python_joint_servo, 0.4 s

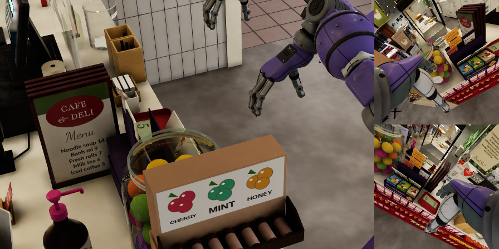R joints 90 96 -19 105 97 -96 13, 369 -451 373, 1 0 -100, 100 0 1, 90, tips 15 -6 124, 21 99 126, 4 100 125, -12 100 122. L joints 146 13 -76 105 87 -104 91, 415 -60 364, 0 0 -100, -100 0 0, 96, tips 15 12 123, 21 -106 124, 4 -106 125, -13 -107 122. Torso joints 427. Camera 918 932 1123, -22 -77 -59, -94 33 -7
right.servo_j([1.569, 1.679, -0.324, 1.838, 1.701, -1.669, 0.234])
right.gripper.move(0.090)
right.move_thumb(0.015, -0.006, 0.124)
right.move_index(0.021, 0.099, 0.126)
right.move_middle(0.004, 0.100, 0.125)
right.move_ring(-0.012, 0.100, 0.122)
left.servo_j([2.553, 0.230, -1.329, 1.839, 1.510, -1.808, 1.588])
left.gripper.move(0.096)
left.move_thumb(0.015, 0.012, 0.123)
left.move_index(0.021, -0.106, 0.124)
left.move_middle(0.004, -0.106, 0.125)
left.move_ring(-0.013, -0.107, 0.122)
torso.move(0.427)

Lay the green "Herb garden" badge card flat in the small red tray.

right.servo_j([1.578, 1.778, -0.586, 1.992, 1.697, -1.232, 0.324])
right.gripper.move(0.055)
right.move_thumb(0.015, 0.013, 0.124)
right.move_index(0.021, 0.080, 0.126)
right.move_middle(0.004, 0.081, 0.125)
right.move_ring(-0.012, 0.081, 0.122)
left.servo_j([2.492, 0.427, -1.375, 2.068, 1.480, -1.754, 1.617])
